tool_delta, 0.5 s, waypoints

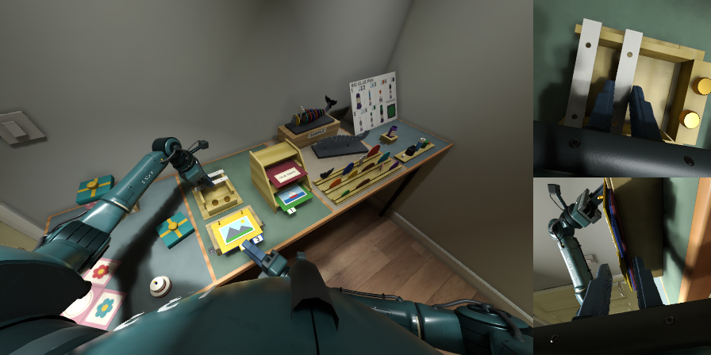R -55 525 240, -78 0 63, -1 100 0, 25. L -216 521 495, 36 91 21, 51 0 -86, 18. Base. Head 10 45. Camera 579, 0 71 71, 100 0 0

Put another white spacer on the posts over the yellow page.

R502500490500500500506 L505501490500500500497 B500500500
